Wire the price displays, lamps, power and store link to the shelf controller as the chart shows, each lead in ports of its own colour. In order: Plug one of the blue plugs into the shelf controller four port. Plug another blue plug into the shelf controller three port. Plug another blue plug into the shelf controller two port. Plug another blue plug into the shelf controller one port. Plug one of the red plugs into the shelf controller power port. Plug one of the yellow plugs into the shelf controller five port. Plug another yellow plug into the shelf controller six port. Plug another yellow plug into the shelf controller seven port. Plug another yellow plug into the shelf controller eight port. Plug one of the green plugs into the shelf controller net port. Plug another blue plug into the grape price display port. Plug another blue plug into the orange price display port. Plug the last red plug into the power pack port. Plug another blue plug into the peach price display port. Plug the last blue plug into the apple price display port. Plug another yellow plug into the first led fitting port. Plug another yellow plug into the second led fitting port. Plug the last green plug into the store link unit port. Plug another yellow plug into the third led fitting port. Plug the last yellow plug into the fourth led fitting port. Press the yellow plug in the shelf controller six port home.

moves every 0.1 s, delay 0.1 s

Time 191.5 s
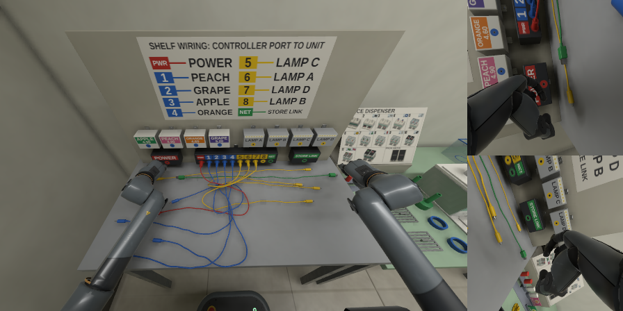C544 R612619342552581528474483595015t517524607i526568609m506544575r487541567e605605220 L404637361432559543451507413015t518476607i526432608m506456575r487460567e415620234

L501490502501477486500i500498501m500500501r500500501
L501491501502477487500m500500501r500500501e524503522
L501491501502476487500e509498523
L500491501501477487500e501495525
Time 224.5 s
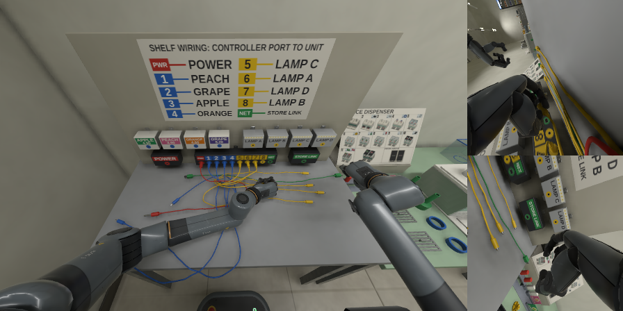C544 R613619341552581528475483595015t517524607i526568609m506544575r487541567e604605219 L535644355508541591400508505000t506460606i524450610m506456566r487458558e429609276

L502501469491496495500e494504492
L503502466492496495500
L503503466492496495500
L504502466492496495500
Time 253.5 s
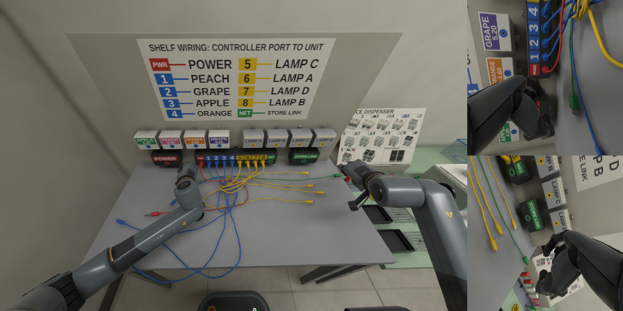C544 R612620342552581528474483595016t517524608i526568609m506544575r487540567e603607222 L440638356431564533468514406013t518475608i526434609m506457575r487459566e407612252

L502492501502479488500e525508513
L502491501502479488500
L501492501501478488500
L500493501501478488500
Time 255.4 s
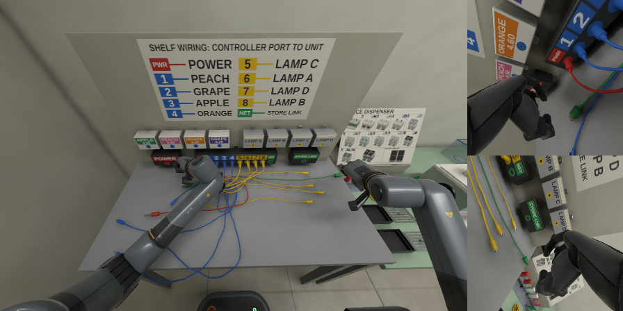C544 R612620342552581528474483595016t517524608i526568609m506544575r487540567e603607222 L442636354445583493537517409016t518476608i526432609m506456575r487459566e429618262

L503527500494508514500
L502526500495507512500e496498503
L501523499495506510500
L501519499497504506500
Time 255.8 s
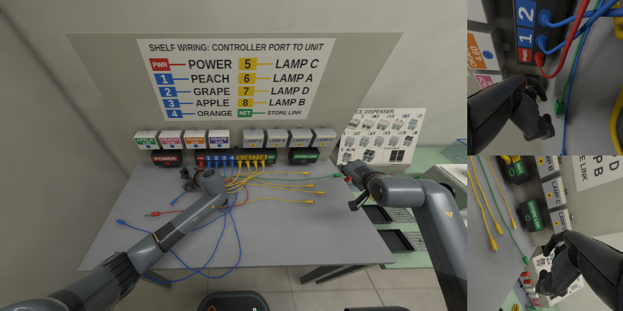C544 R612620342552581528474483595016t517524608i526568609m506544575r487540567e603607222 L443646354430571493524514404016t518476608i526432609m506456575r487459566e428617263

L501516500499502502500
L500511500
L500507500
Lt501501500
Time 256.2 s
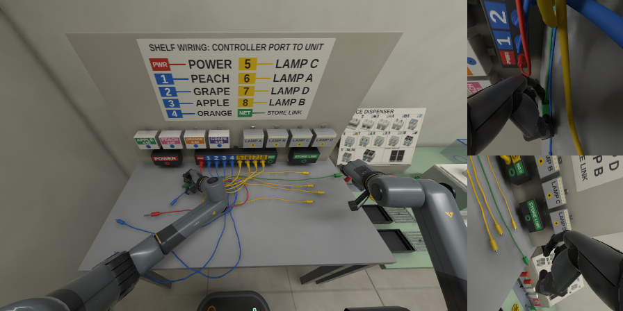C544 R612620342552581528474483595016t517524608i526568609m506544575r487540567e603607222 L443654354424565494518512402015t516476608i526432609m506456575r487459566e428617264

Li500499500
Lt502501500
R500500501 Li500499500
hold
Lt503501501
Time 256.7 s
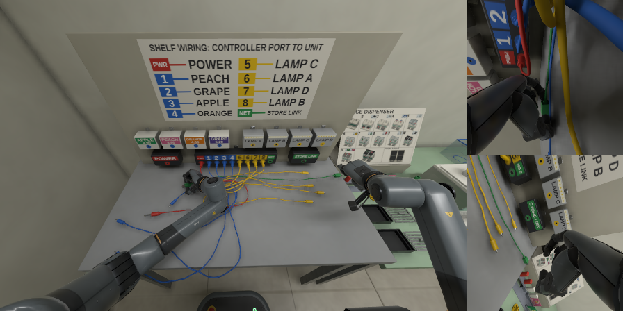C544 R612620342552581528474483595016t517524608i526568609m506544575r487540567e603607222 L443654355424565494518512402016t516476607i526432609m506456575r487459566e428617264

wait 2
Lt502496501i500504501
L500504500
L499502500t501496500i499505500
L499500500t501496500i499505500
L499497500t501497500i499505500
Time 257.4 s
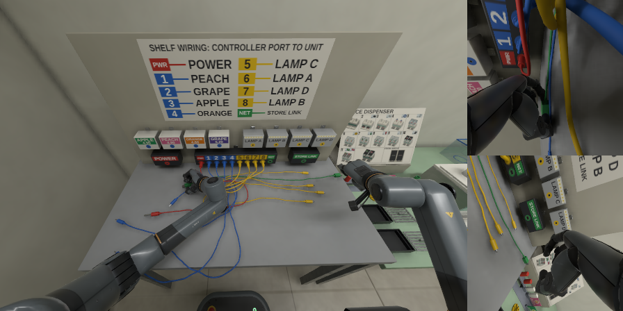C544 R612620342552581528474483595016t517524608i526568609m506544575r487540567e603607222 L443654355424565494518512402012t516474608i526435609m506456575r487459566e428617264

L499494499i500505500
Lt501498500i500505500
L500498500t501501499i500501499
Lt501494497i499507496m500501499r500500499
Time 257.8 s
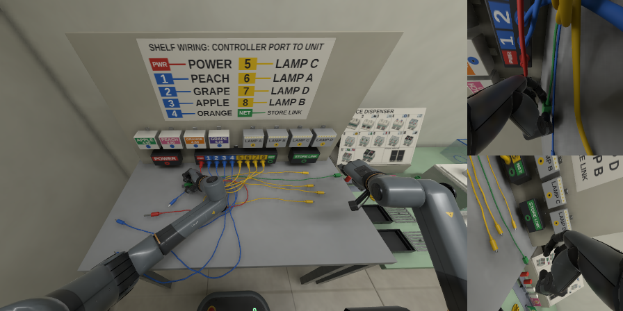C544 R612620342552581528474483595016t517524608i526568609m506544575r487540567e603607222 L443652354424565494518512402007t517471608i525440609m506456575r487459566e428617263

Lt502485493i499513491m500500497r500500497
Lt503480491i499517489
Lt503482491m500500497r500500497
Lt504480490i499518489m500500497r500500497
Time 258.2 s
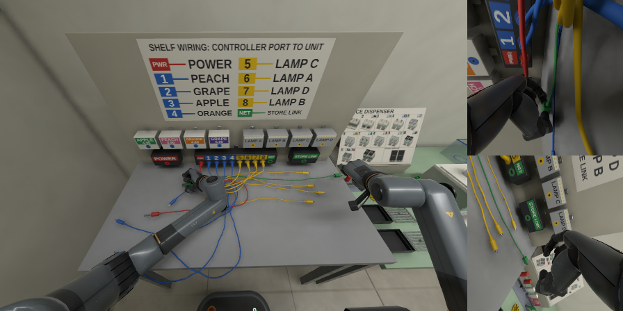C544 R612620342552581528474483595016t517524608i526568609m506544575r487540567e603607222 L443652354424565494518512402004t517470607i525443608m506456572r487459564e428617263

Lt504480490m500500497
Lm500500497r500500497
L497500499m500500497
L493500497501499500500i499519487m500500497r500499497
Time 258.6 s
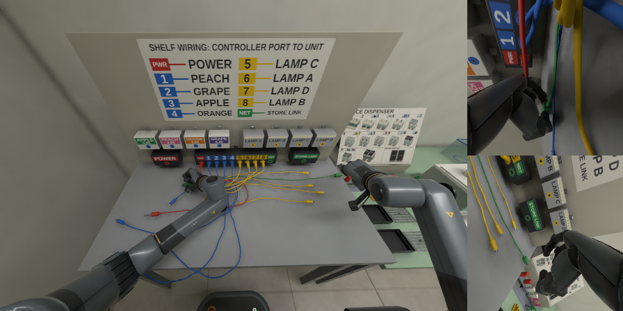C544 R612620342552581528474483595016t517524608i526568609m506544575r487540567e603607222 L443652354424565494518512402003t517469608i525443609m506456568r487459561e428617263

L488501496502498500500
L483501495502498500500m500500497r500499498
L478501496503498500500
L475501498503499500500
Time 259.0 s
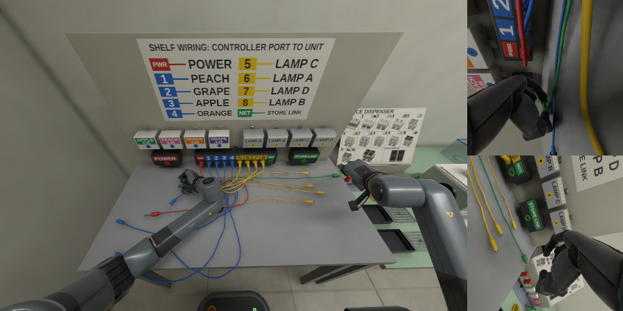C544 R612620342552581528474483595016t517524608i526568609m506544575r487540567e603607222 L438652352425565494520514403003t517469608i525443609m506456565r487458558e425617261

L473502499503499501500
L473501500503500501500
L476503500503500500500
L481504500503500500500e487496495
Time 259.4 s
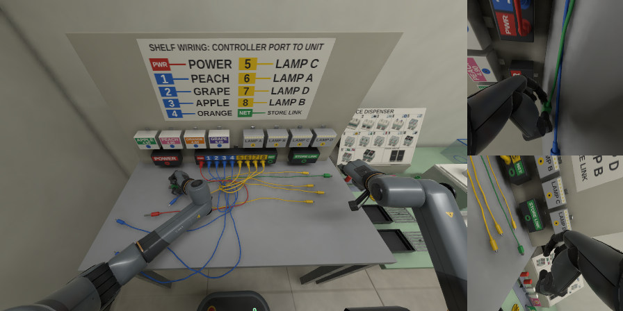C544 R612620342552581528474483595016t517524608i526568609m506544575r487540567e603607222 L428653352424565495521518404003t517469608i525443609m506456563r487458557e418617256

L487505500
L493506500501500500500
L495507500
hold
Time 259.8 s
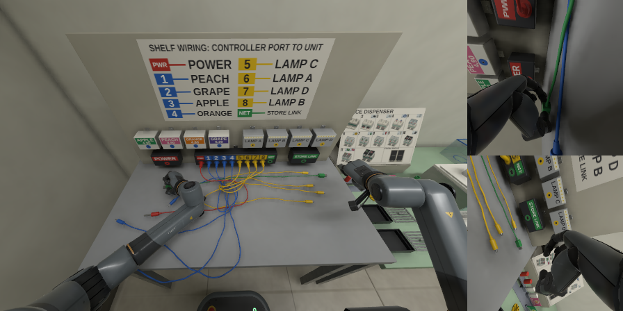C544 R612620342552581528474483595016t517524608i526568609m506544575r487540567e603607222 L421654352424565498521522405003t515469607i525443609m506456563r487458557e414616255

hold
R498500502 L497506499
hold
hold
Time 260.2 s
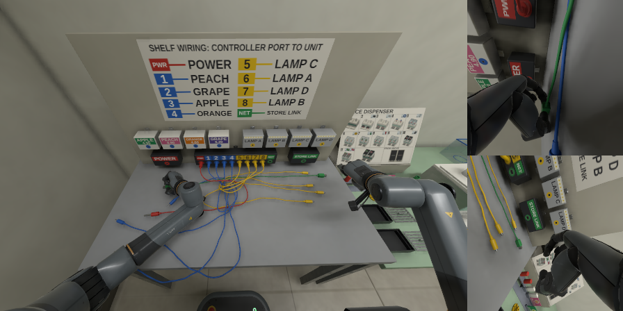C544 R612620342552581528474483595016t517524608i526568609m506544575r487540567e603607222 L420654352424565499521523405003t515469607i525443609m506456563r487458557e414616255

hold
Lt503489495i499510494
Lt500501500i500501500
Li500499500
Lt500502500i500498500
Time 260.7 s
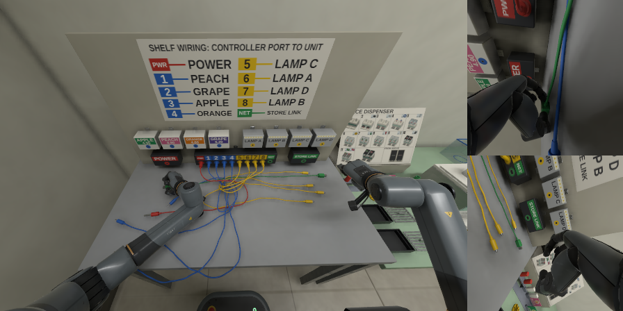C544 R612620343552581528474483595016t517524608i526568609m506544575r487540567e603607222 L420654352424565499521522405003t514469607i525443609m506456563r487458557e414616255

R500499500 Lt500502500i500497501
Lt500503500i500497501
L499503500t502509502i501488502m500501504r500501504
Lt502507501i501486502m500500506r500502506
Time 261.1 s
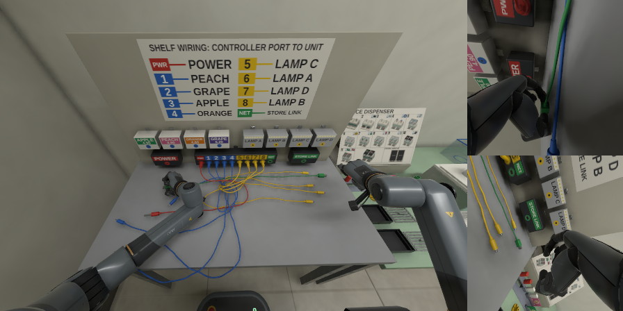C544 R612620342552581528474483595016t517524608i526568609m506544575r487540567e603607222 L420654352424565499521522405007t514472607i525441607m506456563r487458557e414616255

Lt503504501i501487502m500499507r500502506
Lt504503501i500497500m500500506r500501505
Li500502500m500500505r500500504
Lt505503501i500504500
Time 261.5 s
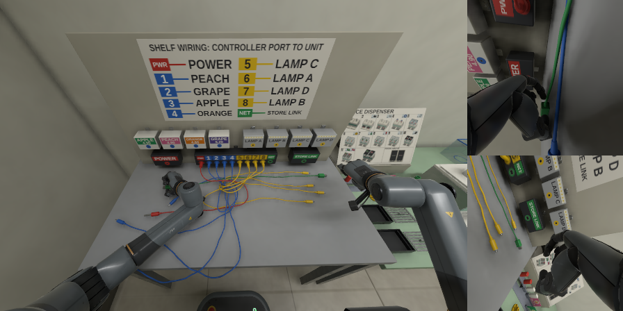C544 R612620342552581528474483595016t517524608i526568609m506544575r487540567e603607222 L420654352424565498521522405017t515476607i526428609m506456572r487460565e414615255

L501502500t505504501m500500502
L501500500
L502499501t505504502
L502500502
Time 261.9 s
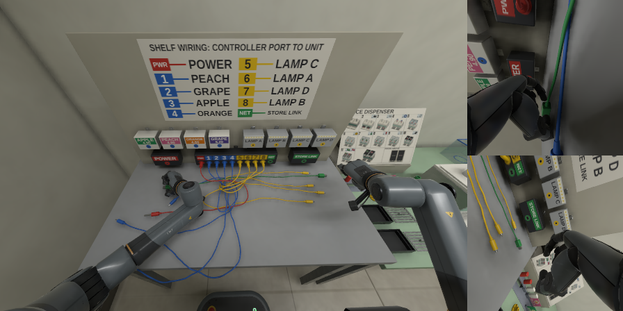C544 R612620342552581528474483595016t517524608i526568609m506544575r487540567e603607222 L420654352424565498521522405017t517477607i526431609m506456575r487460566e414615255

L501499504
L501499504
L501498505t502500500
L500498505t501499500
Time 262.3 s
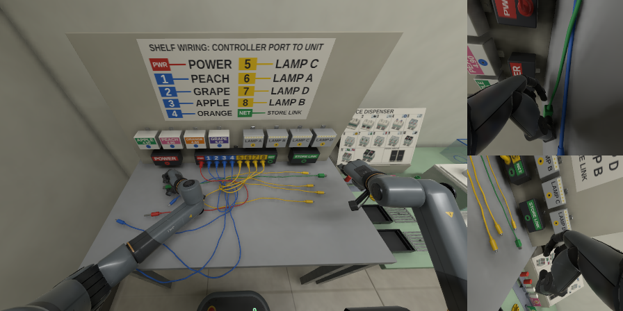C544 R612620342552581528474483595016t517524608i526568609m506544575r487540567e603607222 L420653354424565498521522405020t520480609i526431609m506456575r487460566e414615256

L500497505t499498499
L500496505t497497499
L500497505
L500498505
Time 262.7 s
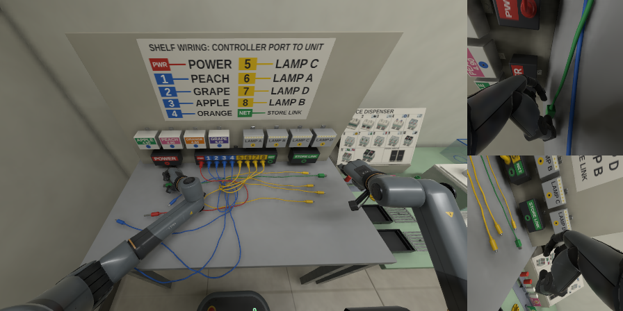C544 R612620342552581528474483595016t517524608i526568609m506544575r487540567e603607222 L420651356424565498521522405018t518478608i526431609m506456575r487460566e415615257

L500499505
L499498505t500499500
L499496504
L500493502
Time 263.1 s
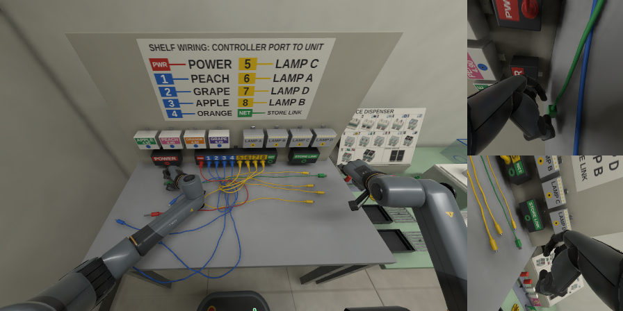C544 R612620342552581528474483595016t517524608i526568609m506544575r487540567e603607222 L420651358424565498521522405016t518477608i526431609m506456575r487460566e416614259

L500488500500500498500
L500484498501499493500
L501478495502497486500
L502467492503497480500
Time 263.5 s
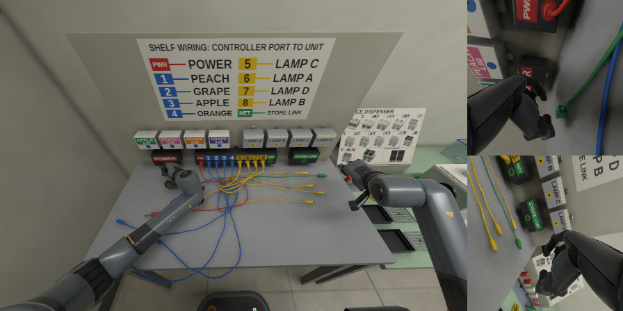C544 R612620342552581528474483595016t517524608i526568609m506544575r487540567e603607222 L420646358428569498523521405016t518476608i526431609m506456575r487460566e415614259

L501465492503497480500e496500492
L500473494502497484500e498500497
L500485497501498490500
hold
